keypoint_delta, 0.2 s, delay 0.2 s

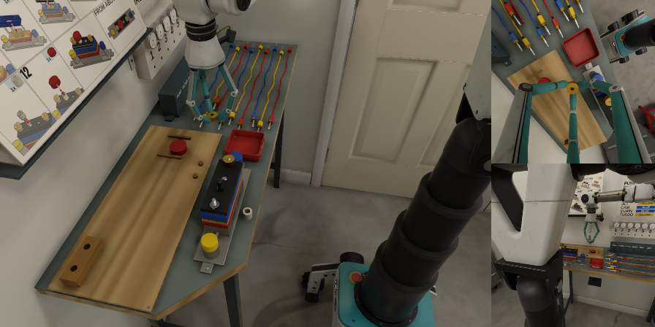R -94 516 659, 1 100 0, 33 0 -94, 19, tips 0 -18 199, 13 8 199, -13 8 199. Base. Camera 663, -2 72 69, 100 3 0

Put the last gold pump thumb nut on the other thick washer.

R507485380495499478506499521t500510497i491491496m510491496 B500500500
